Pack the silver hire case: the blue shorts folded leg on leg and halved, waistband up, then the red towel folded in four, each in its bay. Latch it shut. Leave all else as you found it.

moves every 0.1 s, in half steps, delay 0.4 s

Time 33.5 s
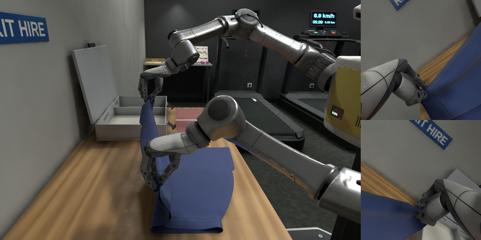C520 R468560471474597498404474495000t516537633i525550634m506551635r489551631e572489524 L486585371474597499596526505000t516465634i525449635m503449636r489450631e594567322

Rt503530487 Lt504466485
R503498502t503530487 Lt504466485
Rt503530487 Lt504466485
Rt503530487 Lt504466485
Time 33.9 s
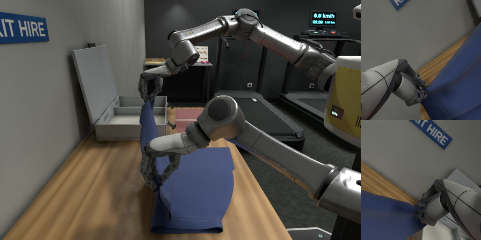C520 R468561471474597498404474495000t516537633i525550634m506551635r489551631e571489524 L486585371474596499596526505000t516465634i525449635m503449636r489450631e594567322

Rt503530487 Lt504466485
Rt503530487 Lt504466485
Rt503530487 Lt504466485
Rt503530487 Lt504466485
Rt503530487 Lt504466485
Rt503530487 Lt504466485
R508498502t503530487 L504498500t504466485
R520500502501500503500t503530487 L511498501499500502500t504466485
R533502502t503530487 L521500500t504466485
R545502502501500503500t503530487 L528502499499500502500t504466485
R549508502501500503500t503530487e515476502 L530502500498500503500t504466485
R552510501501500503500t503530487 L531502501500500504500t504466485
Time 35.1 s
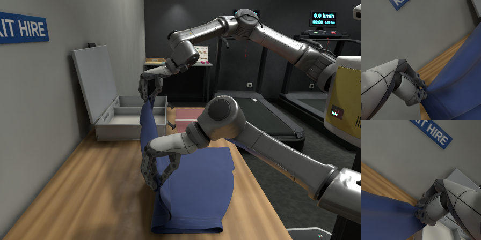C520 R469561471474597498404474495000t516537633i525550634m506551635r489551631e572489524 L486585371474596499596526505000t516465634i525449635m503449636r489450631e594567322

R551512503501500503500t503530487 L530506500501500503500t504466485
R550514505501500503500t503530487 L527506501500500504500t504466486
R548518504500500504500t503530487 L527506501499500506500t504466486
R548522504501502507500t503530487 L527508501499500506500t504466485
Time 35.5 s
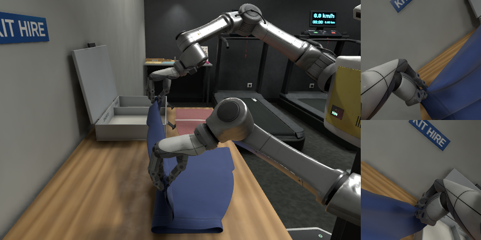C520 R477562471471596498404471495000t516537633i525550634m506551635r489551631e575483525 L491586371472596498596528504000t516465634i525449635m503449636r489450631e597569320

R549524502501500507500t503530487 L525510500499500506500t504466485e520514488
R546526503501500507500t503530487 L522510501501500507500t504467485e519514490
R542528503501500507500t503530487 L521510503500500509500t504467486
R540530502501500507500t503530487 L522512501500500509500t504467486
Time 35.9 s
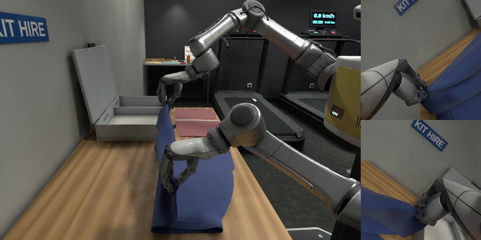C520 R487566472468595498405468495000t516537633i525550634m506551635r489551631e579480528 L497587371468595498595532505000t516465634i525449635m503449636r489450631e602573317

R540530502500500509500t503530487e489518503 L522512501500500509500t504467486
R542532503500500509500t503530487 L521512500498500508500t504467486
R540532502501500507500t503530487 L520512502499500506500t504467486
R539534504501500507500t503530487 L520512502501500507500t504467486
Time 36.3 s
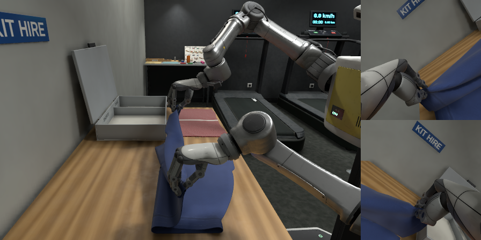C520 R496571472462593498408462495000t516537633i525550634m506551635r489551631e579482532 L501590371462593498592538505000t516465634i525449635m503449636r489450631e607576314

R537534503500500509500t503530487 L520514502500500509500t504467486
R537534503500500509500t503530487 L520514502500500509500t504467486
R537536503500500509500t503530487 L520514502500500509500t504467486
R537536503500500509500t503530487 L521514500500500509500t504467486
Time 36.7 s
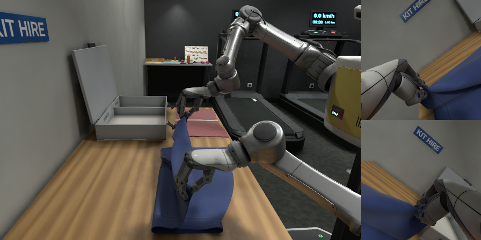C520 R505579472456590498410456495000t516537633i525550634m506551635r489551631e577486534 L505593371457590497590543504000t516465634i525449635m503449636r489450631e612581313

R536536502500500509500t503530487 L518514501500500509500t504467486
R534538496499500506500t503530487e475516454 L515514502500500509500t504467486
R531538497499500506500t503530487e474456350 L515514502501500507500t504467486
R529532502501500507500t503530487e482436265 L517516498501500507500t504467486
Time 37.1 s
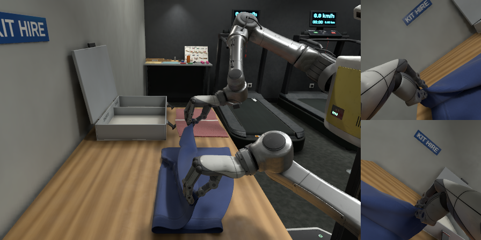C520 R512586473451587498413451495000t516537633i525550634m506551635r489551631e574493535 L509596371451587497587549504000t516465634i525449635m503449636r489450631e617586313

R527526506503502511500t503530487e490474284 L519518495500500509500t504467486
R528530507503502511500t503530487e490526350 L519520499500502509500t504467486
R532538509501502510500t503530487e486550403 L518522505500502509500t504467486
R530538508501502510500t503530487e483558431 L515522506500500509500t504467486
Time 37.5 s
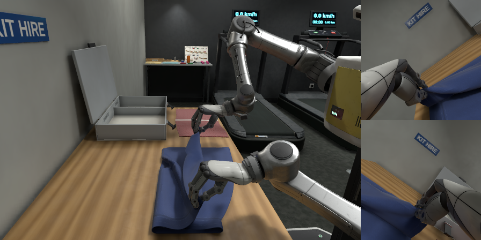C520 R520595473446584496416446496000t516537633i525550634m506551635r489551631e569493520 L512599372446584497584554504000t516465634i525449635m503449636r489450631e622591313

R528534504502502508500t503530487e485560453 L515524502500500509500t504467486
R521526500501502507500t503530487e487548474 L513520501499500506500t504467486
R515520502t503530487e492536486 L511514501500500504500t504467486
R510512503t503530487e496520495 L505506503t504467486
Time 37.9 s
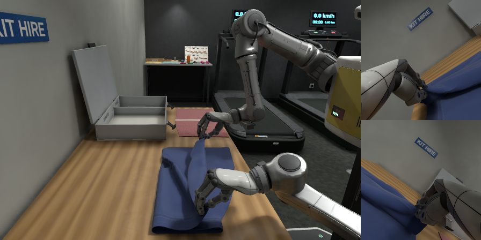C520 R525602473440580496420440495000t516537633i525551634m506551635r489551631e566494486 L516604371440580497580560503000t516465634i525449635m503449636r489450631e629596313

Rt503530487 Lt504467486
Rt503530487 L502498501t504467486
Rt503530487 Lt504467486
Rt503530487 Lt504467486
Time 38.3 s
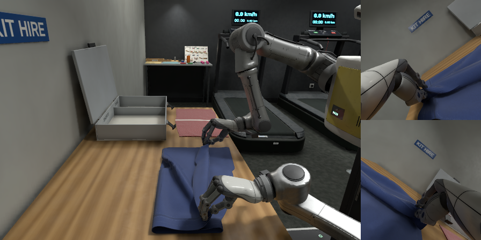C520 R530608474436577497423436496000t516537633i525551634m506551635r489551631e564504479 L518609371436577497577564503000t516465634i525449635m503449636r489450631e634601315

Rt503530487 L501498503499500502500t504467486
R501498503t503530487 Lt504467486
Rt503530487 Lt504467486
R501498503t503530487 Lt504467486
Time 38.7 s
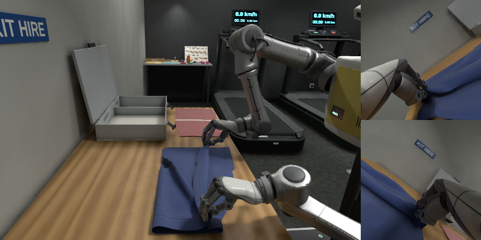C520 R530609474436577497423436496000t516537633i525551634m506551635r489551631e564505479 L518609371436577497577564503000t516465634i525449635m503449636r489450631e634601315

Rt503530487 Lt504467486
Rt503530487 Lt504467486
Rt503530487 Lt504467486
R503498504501500503500t503530487 Lt504467486
R506500506t503530487 L503498502t504467486
R508500507t503530487 L504498505t504467486
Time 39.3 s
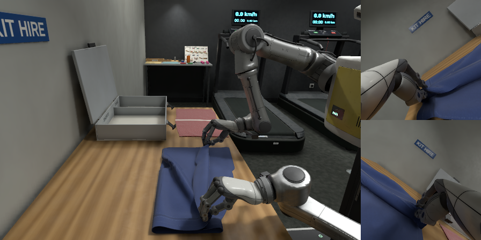C520 R530609474436577497423436496000t516537633i525551634m506551635r489551631e564505479 L518609371436577497577564503000t516465634i525449635m503449636r489450631e634601315

R511500509500502500500t503530487 L503498506t504467486
R511500509t503530487 L503500506t504467486
Rt503530487 L504500505500498500500t504467486e496498500
Rt503530487 L504500505t504467486
Rt503530487 Lt504467486
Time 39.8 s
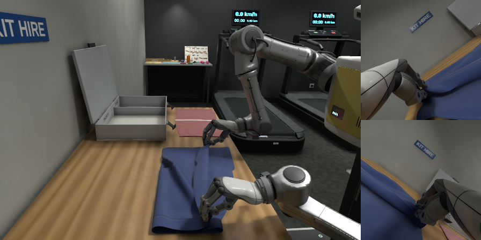C520 R531609474436576498424435496000t516537633i525551634m506551635r489551631e563506479 L518609371436577497577564503000t516465634i525449635m503449636r489450631e635602315

Rt503530487 Lt504467486
R503498502t503530487 L502496501t504467486
Rt503530487 Lt504467486
Rt503530487 Lt504467486
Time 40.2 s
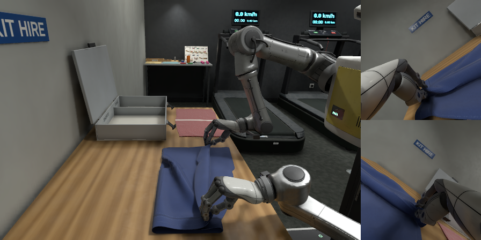C520 R532609475436577498424436496000t516537633i525551634m506551635r489551631e563506479 L519610372436577496577564504000t516465634i525449635m503449636r489450631e634602316

Rt503530487 Lt504467486
Rt503530487 Lt504467486
Rt503530487 Lt504467486
Rt503530487 Lt504467486
Rt503530487 Lt504467486
Rt503530487 Lt504467486
Rt503530487 Lt504467486
Rt503530487 Lt504467486
Rt503530487 Lt504467486
Rt503530487 Lt504467486
Rt503530487 Lt504467486
R505498503498500499500t503530487 Lt504467486
R507498504500500496500t503530487 L503498502t504467486
R510500506499500493500t503530487 L505498503t504467486
R515500506500500491500t503530487 Lt504467486
R515498506500498491500t503530487 L505498503502502501500t504467486
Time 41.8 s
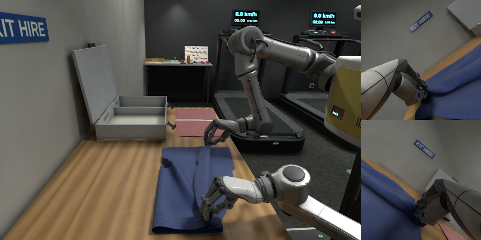C520 R532609475436576498424436496000t516537633i525551634m506551635r489551631e563506479 L519609372436577496577564504000t516465634i525449635m503449636r489450631e634602316

R513498505499498490500t503530487 Lt504467486
R513498505499500490500t503530487 L504498500500500500500t504467486
R513500505500500491500t503530487 L505498503t504467486
R510500506501500494500t503530487 Lt504467486
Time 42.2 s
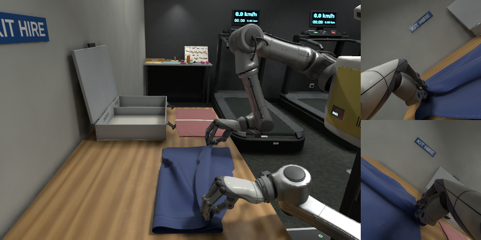C520 R534609476439579498421439497000t516537633i525551635m506551635r489551631e564504480 L519610372436577496577564504000t516465634i525449635m503449636r489450631e634602316

R509498505500500496500t503530487 Lt504467486
Rt503530487 Lt504467486
Rt503530487 Lt504467486
Rt503530487 Lt504467486
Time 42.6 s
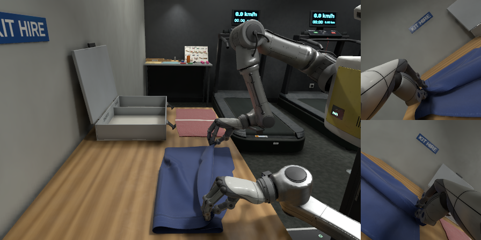C520 R537610476445584497417445496000t516537633i525551635m506551635r489551631e564501481 L520610372436577497577564504000t516465634i525449635m503449636r489450631e635602315

Rt503530487 Lt504467486
Rt503530487 Lt504467486
Rt503529487 Lt504467486
Rt502521492i497492496m500498497r500506501 Lt502476491i497508496m503503497r500492501
Rt499501499i501512502m501512501r500514501 Lt499496498i501489501m503487500r500481502
Rt497485501i501526501m501524502r500524500 Lt498512500i501474501m502472502r500471502
Rt497480501i501524500m501527500r500524499 Lt497518501i501474500m501476499r500483499
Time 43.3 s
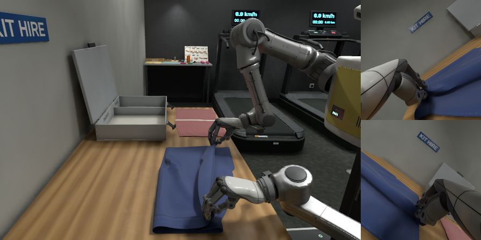C520 R538610477447585497415447496000t516537633i525551635m506551635r489551631e565500482 L520610373436577497577564504000t516465634i525449635m503449636r489450631e635602315

Ri499517499m500517499r500515499 Li499480499m501484498r500492498
Rt499494501i499508500m500508499 Lt499506500i498493499r500495498
Rm500502500r500502500 Lm500498500
Ri500501500 Lr500497500
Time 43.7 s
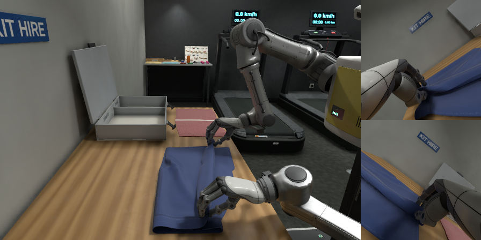C520 R538610477447585497415447496022t515530634i526569636m507569637r489571632e565500482 L520610372436577497577564504024t515470633i526431636m506428637r489425634e635602315

Rt500501500
hold
hold
hold
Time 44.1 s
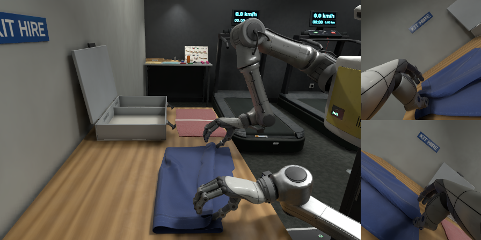C520 R538610477447585497415447496045t513520635i525581636m507581635r489582631e565500482 L520610372436577497577564504045t514480634i525419635m507418635r489419631e635602315

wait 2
R505498503 L506496501
R510496503 L511494501
R512494502 L511492501
R511494501 L510492503
R510494503 L510494503
R510494503 L511494501
R511494501 L511492501
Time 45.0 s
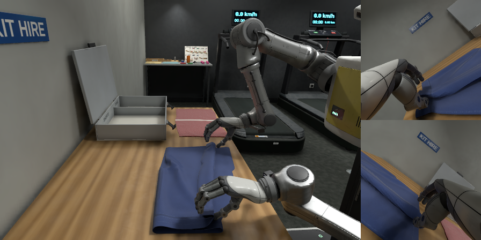C520 R539609477447585497415447496044t514521635i525581635m507581635r489582631e565500482 L521609372436577497577564504045t514480634i525419635m507418635r489418631e636602315

R511496501 L510494503
L508496502
R503498502
hold
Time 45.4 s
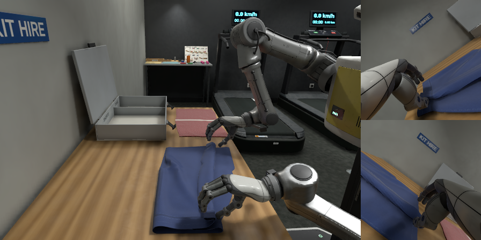C520 R541608477447585497415447496044t514521635i525581635m507581635r489582631e565499481 L523608372436577497576564504045t514480634i525419635m507418635r489418631e637602314

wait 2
R497494498500500496500t500499500i500501500 L498492508501500494500t500502500i500498500m500498500r500498500
R491490491500500488500t499496500i500504500m500504500r500504500 L495488513501500487500t499505500i500495500m500495500r500494500
R486486483501500482500t499493499i500508500m500507500r500507500e519446527 L492486518500500479500t499508500i500491500m500492500r500491500
R482484479500500479500t498490499i500510500m500510500r500510500e519440547 L489486519500500475500t498510500i500490500m500490500r500490500
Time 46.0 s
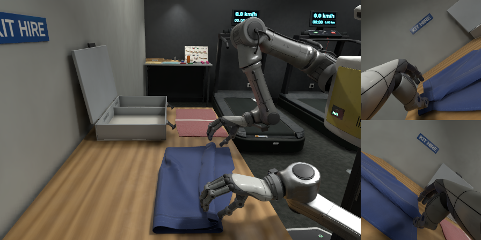C520 R542608477447585497415447496044t514521635i525581635m507581635r489582631e565499481 L524608373436577497577564504045t514480634i525419635m507418635r489418631e638602314

R480486478501500478500t499491500i500508500m500508500r500508500e520446550 L489486524499500472500m500493500
R479488477501498478500r500505500e518456549 L489486524500500470500
R479490477501498478500i500502500e517464544 L487488523502500471500
R479490477502500476500e515472538 L487492523501500473500
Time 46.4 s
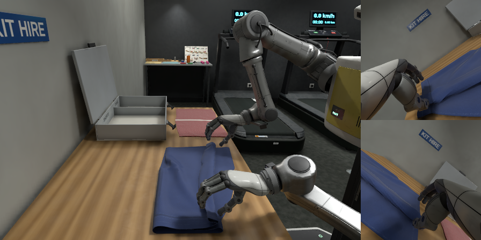C520 R540606474453588498412453496052t513517634i525585635m507585636r489586631e568492484 L523606375443582498582557504055t513485634i525413635m507413635r489412631e632598314

R478494474500500475500e510482531 L487494523499500472500
R476496473499500477500e506490522 L487494523499500472500
R476500473500500479500e500500512 L487498523501500473500
R474504472500500479500e497506505 L487502523502500476500
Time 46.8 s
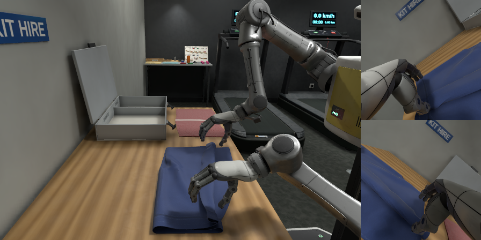C520 R536605469469595499405469495069t512508634i525593636m507593635r489594631e572482493 L521605379462592499592538505069t512492634i525407635m507406635r489406631e619591315

R474508472500500479500e493512501 L486504522501500478500
R476510473499500481500e490516497 L486508522501500478500
R479512477500498479500e488520498 L488510518499500477500
R485516482500498479500e485526506 L492512514500500475500
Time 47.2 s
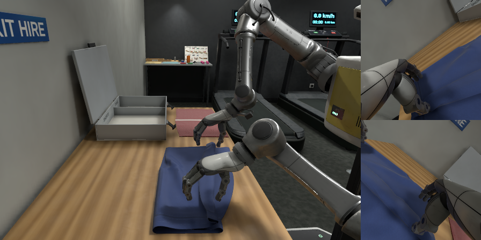C520 R531605463486599500401486495069t512508634i525594636m507593635r489594631e573480498 L518605384482598499598518505069t512492634i525407635m507406635r489406631e607585320

R499520490500500484500e481534522 L504516509501500482500
R516522500500500491500e481536533 L518518505500500491500
R530518503498500495500e484532537 L529516505500500496500
R537512503e487528536 L537512504
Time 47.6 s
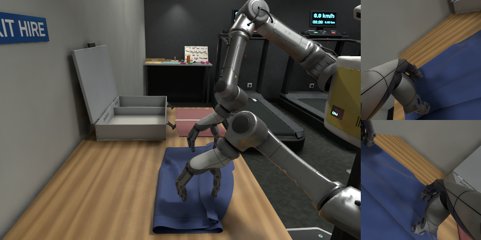C520 R526607456502600500400502495069t512508634i525594636m507593635r489594631e572482497 L516608388500600500600500505069t512492634i525407635m507406635r489406631e599582326

R541506505e490526534 L537506503
R542504503e493522533 L538502501
R542500503e497512521 L537500500
R542498503 L536498502
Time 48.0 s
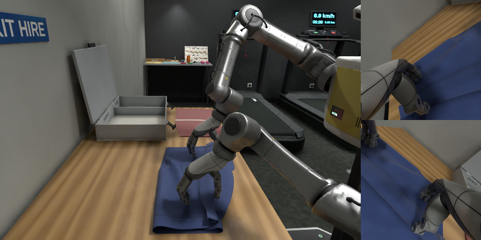C520 R528612455510599501401510495069t512508634i525594636m507593635r489594631e568488503 L519612390510600500599490505069t512492634i525407635m507406635r489406631e598582327

R542498503 L535498503
R542500503 L535498503
R541500505 L535498503
R541500505 L535498503
